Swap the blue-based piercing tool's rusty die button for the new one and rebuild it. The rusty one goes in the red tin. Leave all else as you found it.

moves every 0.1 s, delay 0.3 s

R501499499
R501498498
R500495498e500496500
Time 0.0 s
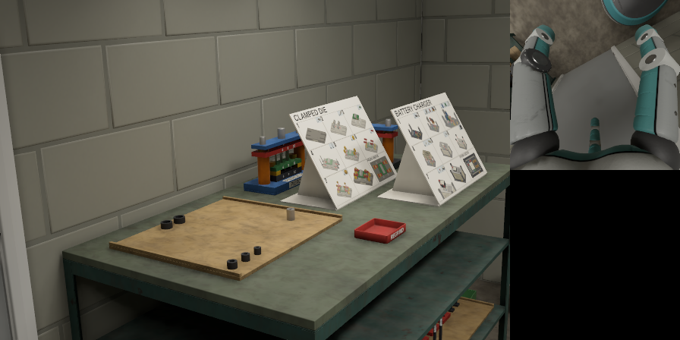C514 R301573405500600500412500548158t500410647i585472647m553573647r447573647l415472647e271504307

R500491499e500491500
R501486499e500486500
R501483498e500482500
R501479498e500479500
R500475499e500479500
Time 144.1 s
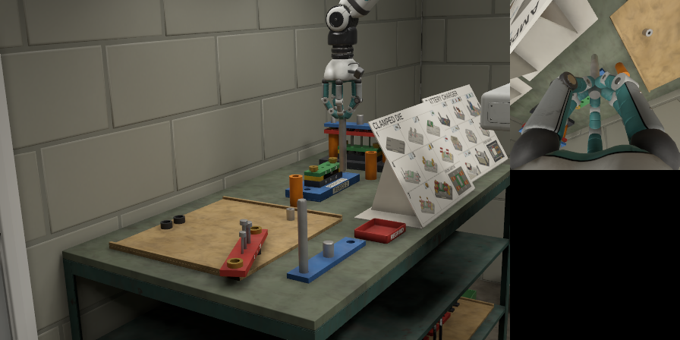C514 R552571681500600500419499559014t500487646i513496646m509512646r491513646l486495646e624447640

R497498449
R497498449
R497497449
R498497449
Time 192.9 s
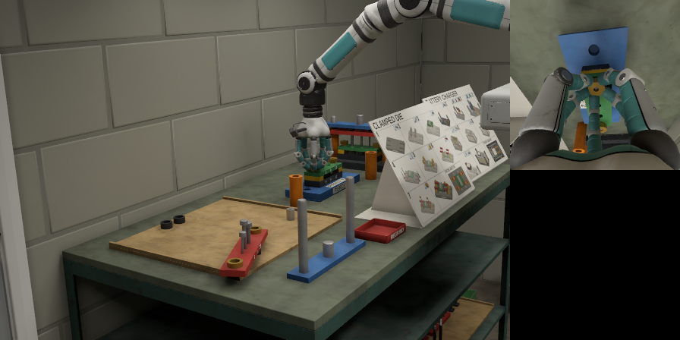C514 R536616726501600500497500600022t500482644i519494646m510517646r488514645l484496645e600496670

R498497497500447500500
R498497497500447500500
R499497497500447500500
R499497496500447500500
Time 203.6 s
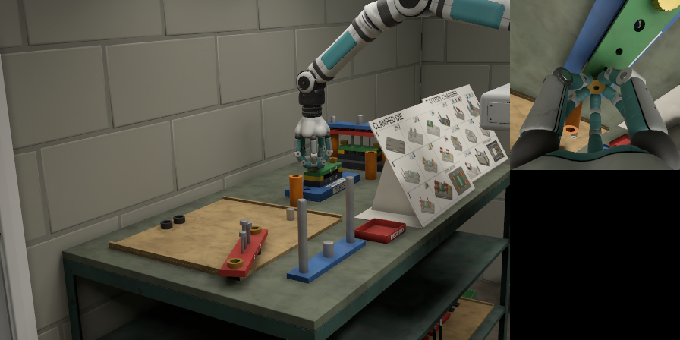C514 R535615725500600500557500418021t500480646i521493646m512515646r491514645l485495644e601495670

R502499499500531500500t500499499i501500499m502502500r499503500l497499500
R502500499499544500500t500497499i503500499m502503500r498503500l496499500
R501500500499549500500t500497499l497499500
R501500500500550500500i501500500
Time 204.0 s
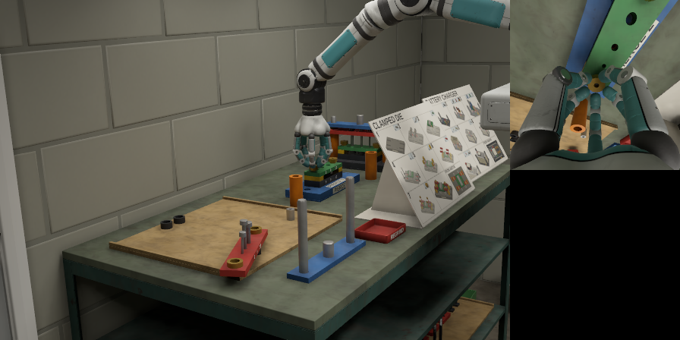C514 R535614725500600501544501410024t500479646i523492647m512516646r490515644l484495644e601494670

R501499500501551500500t500499500
R501499500500551500500
R501499500500551500500m501501500r499501500
R502500500500551500500t500500501r498502501l498499501
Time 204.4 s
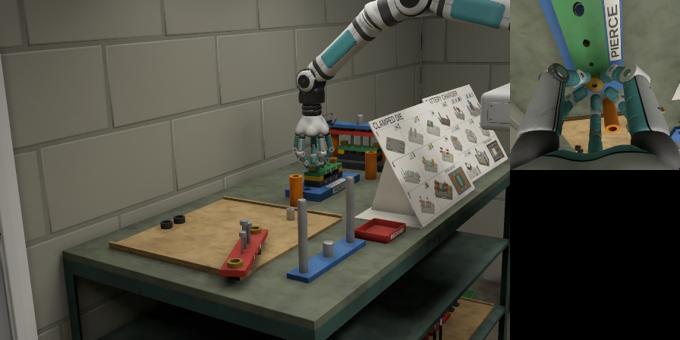C514 R535614725500600500475500403031t500475645i525492646m514519646r489518644l481493644e601495670

R502500499500551500500
R502500500500551500500
R501499500500551500500l500499501
R501499499500552500500
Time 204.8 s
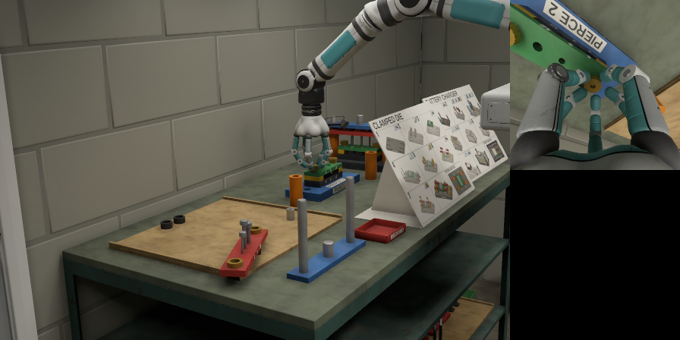C514 R535614725500600501415501448032t500475646i525492646m515520646r488519644l479494644e600495670

R501500499500553501500
R502500500500553501500
R502499500500553500500l502500499
R501499500500553500500l503500498
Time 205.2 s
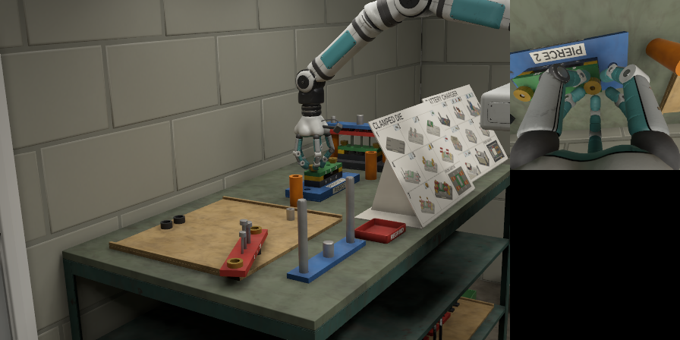C514 R535614725501600500403501523034t500475646i525492646m515520646r487520645l477492646e600495670

R501499500500553500500l500500499
R501499500500554500500
R501499499500554500500
R501500499500553501500
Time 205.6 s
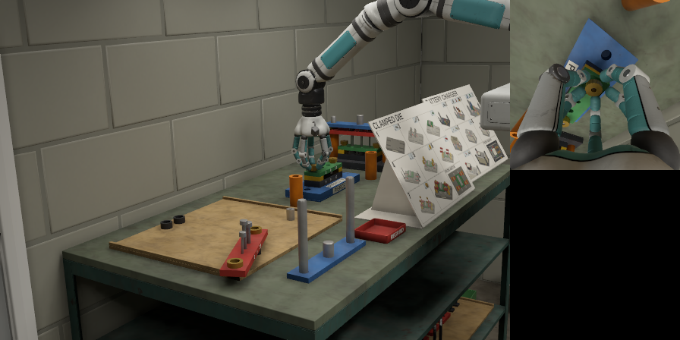C514 R535615725501600500448500586034t500475646i525492646m515520646r487520645l478492645e600496670

R502500500500553501500
R502499500500553500500
R501499500500553500500r500499500
R501499499500554500500t500499500m500501500r499500500l498500501
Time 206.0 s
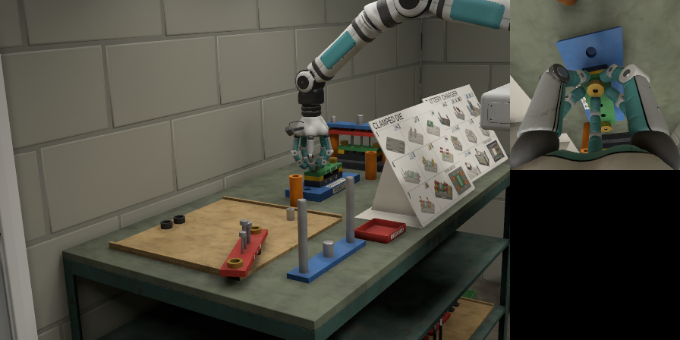C514 R535615725501600500526500596035t500475646i525492646m515520646r486521646l478492645e600496670

R501499499500554500500m500501501r499501501
R501499500500553500500r499501501
R501500500500552501500i501500501r499501501l499500501
R502500500500552501500
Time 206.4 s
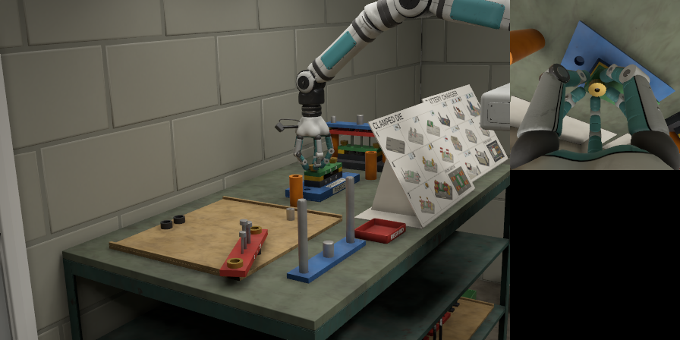C514 R535615725500600499588500548034t500475646i525492646m515520646r486520645l477492645e600496670

R502499500500542500500l499500501
R501498500500521500500
hold
R501499500
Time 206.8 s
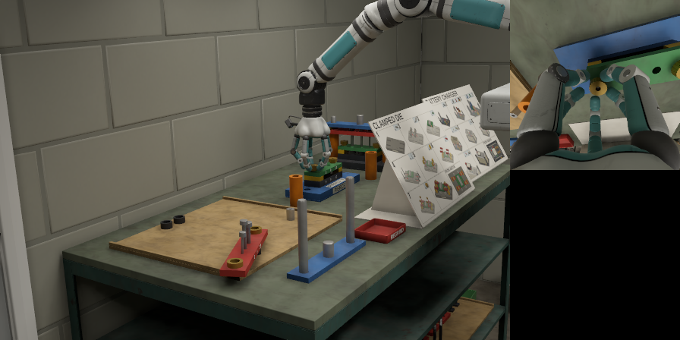C514 R535615725499600499596501471036t500474646i525492647m515521647r485521646l476492646e601496670

hold
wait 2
R502499500
hold
hold
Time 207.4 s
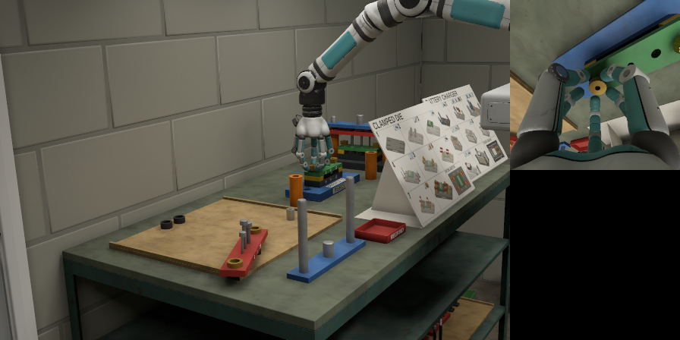C514 R535615725499600500589500454036t500474646i526492647m515521647r485521647l475492647e601496670

hold
R501498500500498500500t500502501i496501500m498497500r502497500l503501500
R501498500500496500500t500504501i494502500m497496500r503496500l505502500
R501499500500496500500t500505500m497496500r503496500l505502500
R501499500500495500500t500506500m497495500r503496500l506502500
R502499500500491500500t500503498i495502497m498497498r501497498l503501498
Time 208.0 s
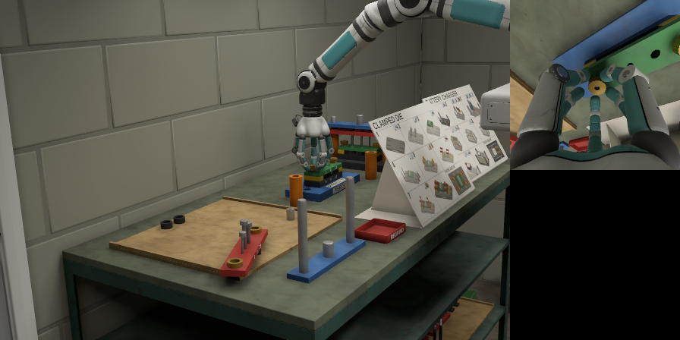C514 R535615725499600500590500455034t500475647i524492647m515520647r486520647l476492647e601495670

R501499499500484500500t500506496i489504494m494492494r505493495l508502495
R501499499500468500500t500509494i484505491m492487491r508489492l512504492
R501499499500454500500l511503493
R500498499500448500500t500510495i483504491m492486491r509490492l512504493
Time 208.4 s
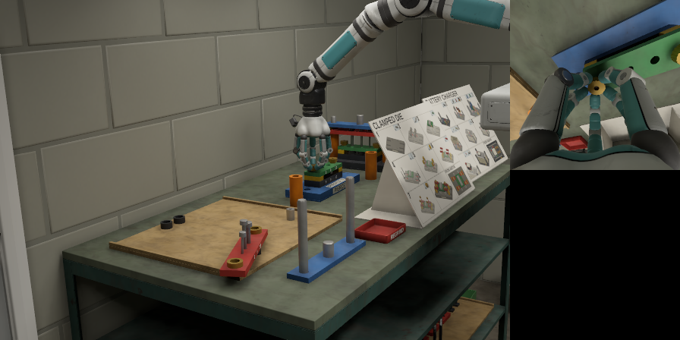C514 R535615725500600500594500466025t500480646i521493647m512517647r488516646l482495646e601496670

R500498499500447501500t500511494i482505489m491484490r511488491l513504492
R500498499500447501500i481505489l514504492
R500498499500446500500r512488491
R499498499500446500500m491483490
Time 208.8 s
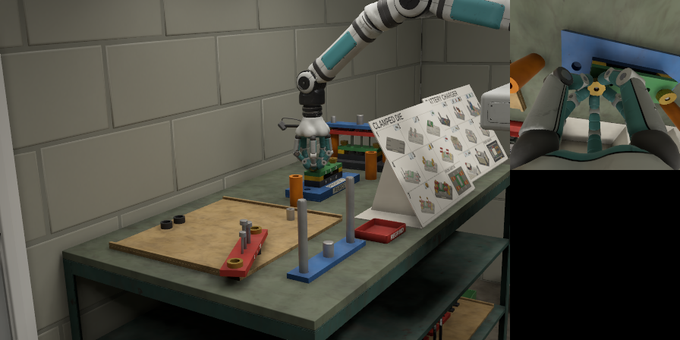C514 R536615725500600499594500533022t500482645i519494646m511517646r489514645l484496644e601496670

R499498499500447500500
R499498499500447501500
R499498499500446501500
R498498498500446500500
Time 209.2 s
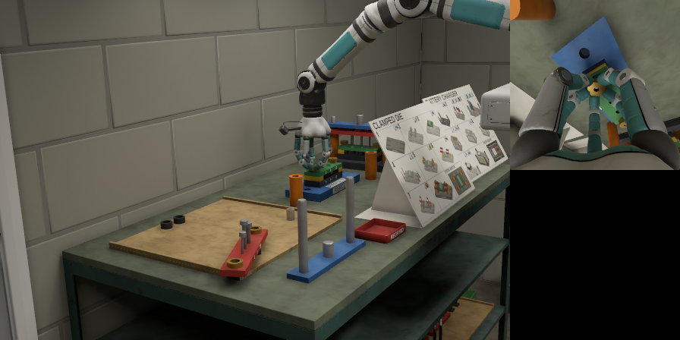C514 R536615725501600500542500591022t500482645i519494646m510517645r488514645l484496644e601496670

R498498498500447500500
R498498498500447500500i483505490r514488490l516503491
R498498498500446500500
R499498497499446500500
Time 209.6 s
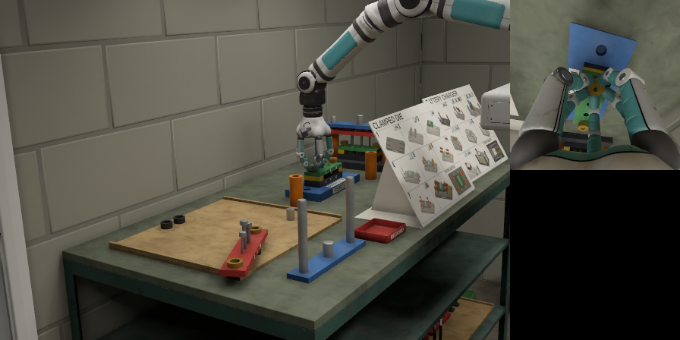C514 R536615726501600500463500593022t500482645i518494645m510517645r488514645l484496644e601496670

R499498497499447500500
R499498497500448500500
R499498496500449501500m493485491r514489490l516504490
R499498496500449500500
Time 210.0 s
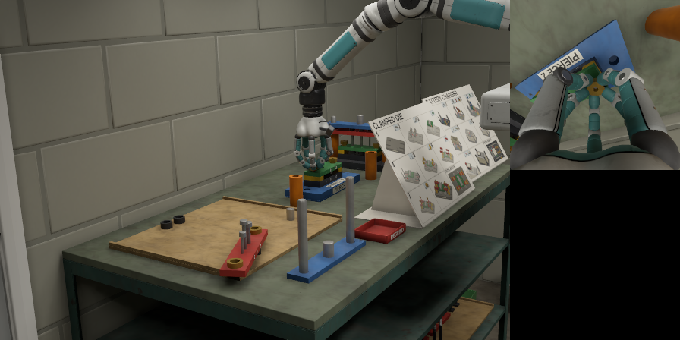C514 R536615726501600500407501538021t500481645i518493645m510516645r488514645l484495644e601496670

R500499496500449500500
R500499496500449500500
R500498496499449500500
R500498496499449500500
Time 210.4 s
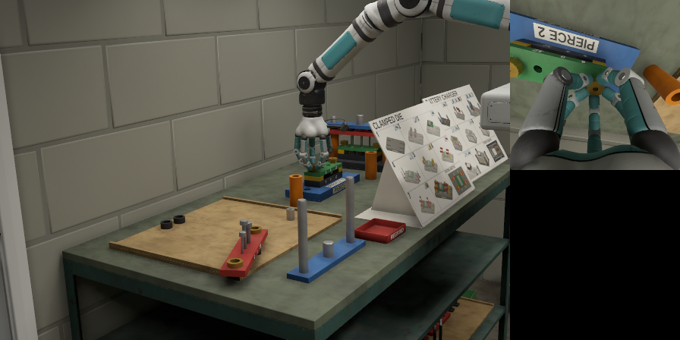C514 R535615726500600501407501462021t500481645i518492646m510515645r488513644l484495644e601496670

R501499497500449500500t499512494i483508490r513490491l516504490
R501499497500449500500
R501499497500449500500
R501499497500449500500
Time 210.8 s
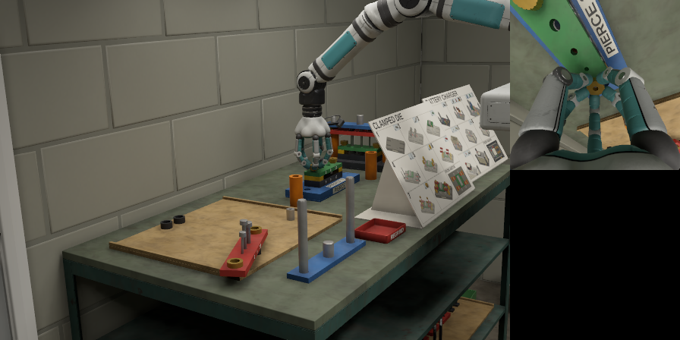C514 R535615726500600500459500409021t500481645i519492646m511515645r489513644l484495644e601496670

R501499498500449500500
R501498498499459500500i483510489m491487491l516503490
R501497498499479500500
hold
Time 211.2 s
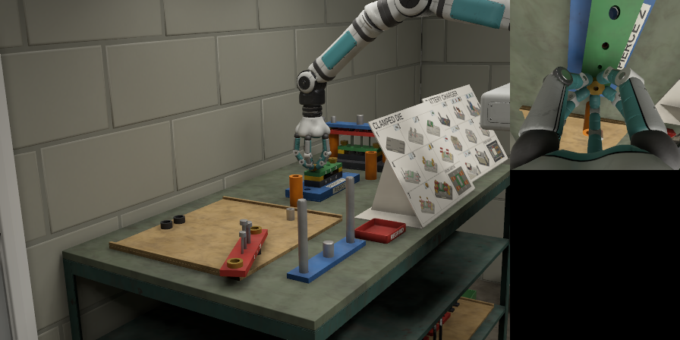C514 R535615726500600501535501406021t500481645i519492646m512515645r490514644l485495644e601495670

R501496498
R501495499
hold
hold
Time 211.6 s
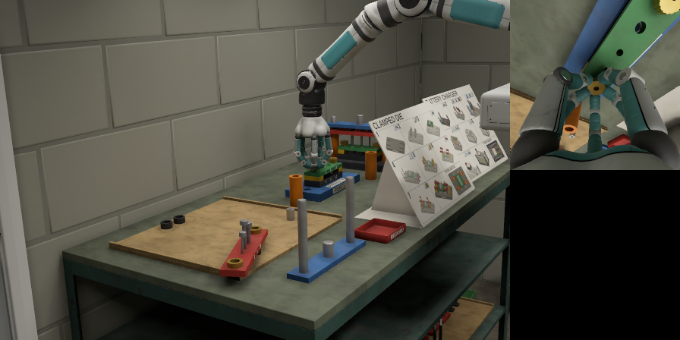C514 R535615725500600500560500420021t500481645i520493646m512516645r490514644l485495644e601495670

R501499499500500500500
hold
R502498499
hold
R501499500500500500500
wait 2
Ri481508489m491485491l515502492
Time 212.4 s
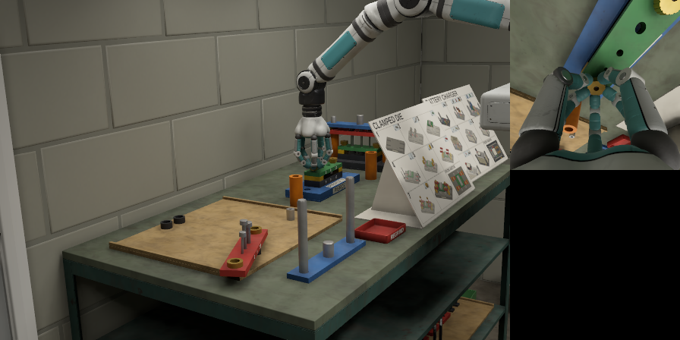C514 R535615725500600500560500420021t500481645i520493646m512516645r490514644l485495643e601496670

Rt500509496i485506492m493489494r509492494l511502494
R501497499500503501500t500503499i495502498m497496498r503497498l504501498
R502495498500505501500t500499500i501500500m500500499r500501500l500500499
R502496499500505500500m500501500l499500500
R501496499500506500500t500500499r500501499l500500499
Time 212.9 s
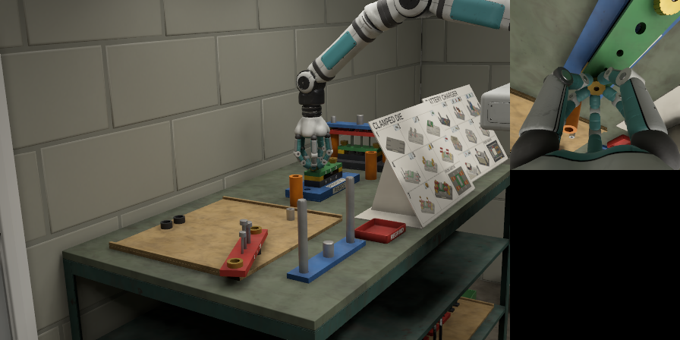C514 R535615726500600500560500420022t500481645i520493646m512516646r490514644l485495644e600496670

R501497499500510500500t500500499i500501499m500501500r499501500l499499500
R501498499500516500500t500498499i502500499m502502500r498502500l498499500
R501499500500530500500
R501500500500543501500t500498500i502501499
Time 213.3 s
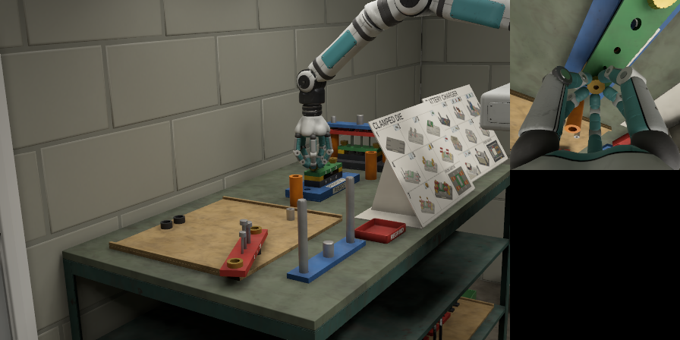C514 R535614725500600500554500416025t500479646i522492647m513517646r489515645l483495644e601495670

R501500500500549501500i501500500m501502500r498502501l497499501
R502499500500551500500t500498501r498503501l496499501
R502499500499551500500l496499501
R501499500500551500500l497499501
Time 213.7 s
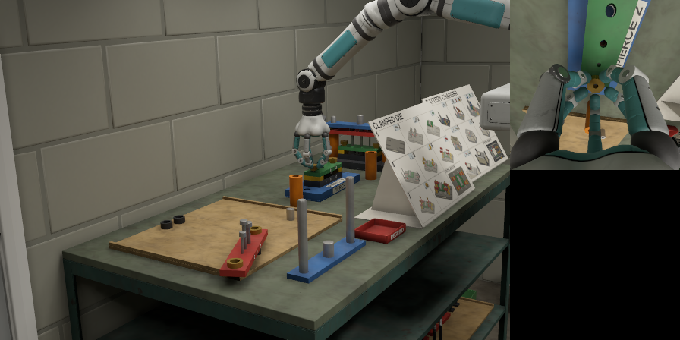C514 R535614725500600501513501401029t500477645i524492646m514519646r488517645l482494644e601495670

R501499500500551500500t500499501i501500501r499502501l497499502
R501499499500551500500t500499501m501501501
R501499500500551500500
R501499500500550500500t500499500
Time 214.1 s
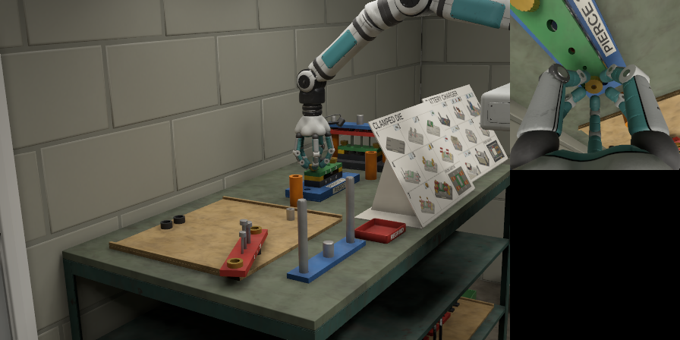C514 R535614725500600501440500420034t500475646i524492646m515520646r486519646l478493645e601495670

R502500500500551500500l499500500
R502500500500552500500
R501499500500553501500r499501500
R501499499500554501500
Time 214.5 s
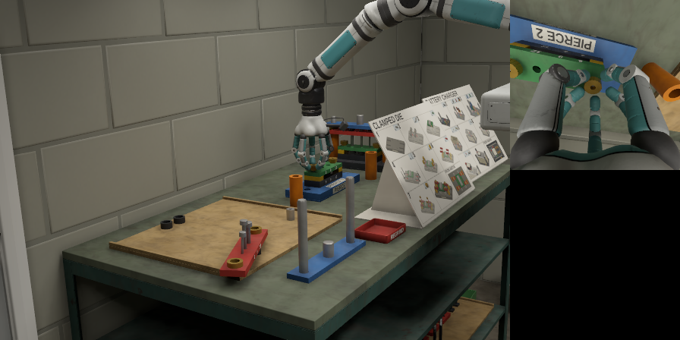C514 R535614725501600501401501483036t500474647i525492647m515521647r485521646l476492647e600495670

R502500499500554500500
R501500500500553500500
R501499500500553500500
R502499500500553500500
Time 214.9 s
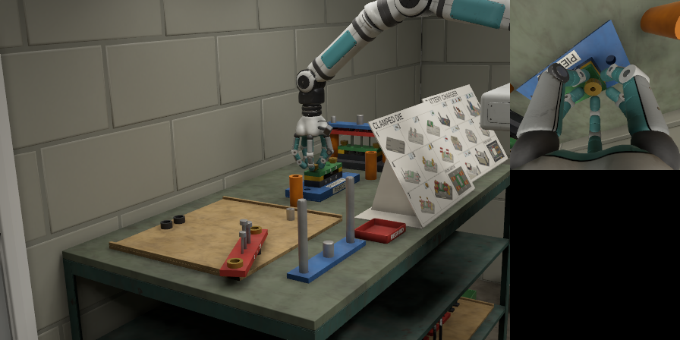C514 R535614725500600500419500559037t500473647i525492647m516521647r485521646l475492647e600495670

R502499500500553500500
R501499500500553501500
R501500500500553501500
R502500500500554500500
